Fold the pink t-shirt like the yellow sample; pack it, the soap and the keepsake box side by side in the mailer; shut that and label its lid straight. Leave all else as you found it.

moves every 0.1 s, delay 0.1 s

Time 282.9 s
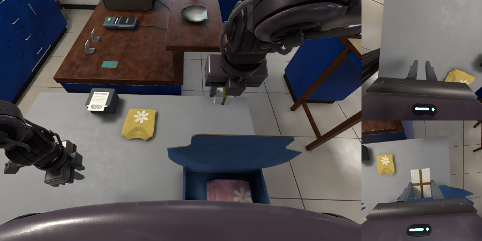C558 R529584321502596529600499496045e597501277 L422640285500600500477501597020e371551237 E500557

B459471499
B453467498
B451465499
B451466499
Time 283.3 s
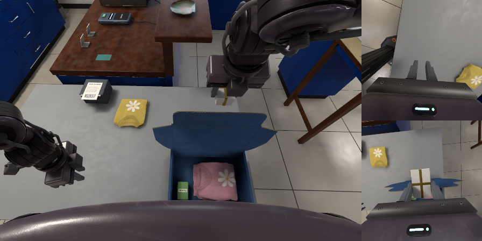C558 R530584321502595530600500496045e595502280 L422640286500600500477500597020e369551240 E500557

B455469499
B461473499
B469478499
B479485499
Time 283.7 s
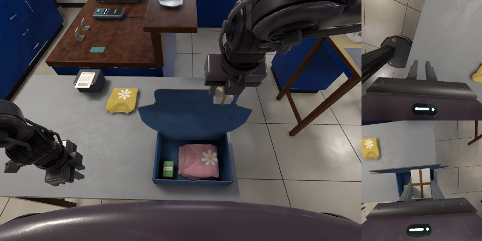C558 R529584323502595530600500496045e594502281 L421640287500600500477500597020e369551241 E500557

B490493500
hold
hold
hold
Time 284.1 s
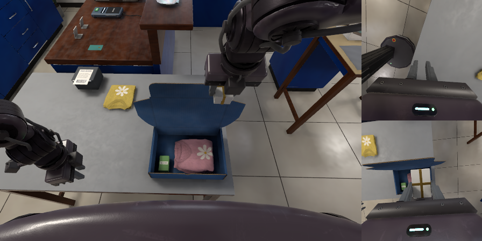C558 R529584323501595530600500496045e596502279 L421640287500600500477500597020e370551239 E500557

hold
hold
hold
hold
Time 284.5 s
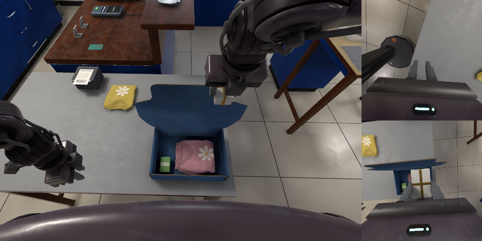C558 R529584322502595530600499496045e597501278 L421640286500600500477500597020e371551237 E500557

hold
hold
R497505499e494496500
R493511497e488493502
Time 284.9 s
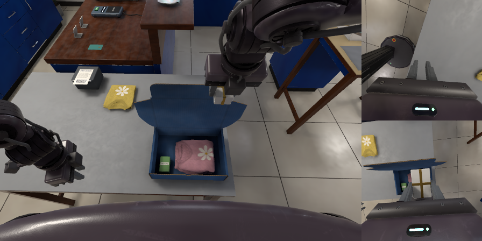C558 R529584322502595530600499496045e596501278 L421640286500600500477500597020e371551238 E500557

R488517497e484496509
R484523497e481502517
R481530498e477507522
R478534499e473510524
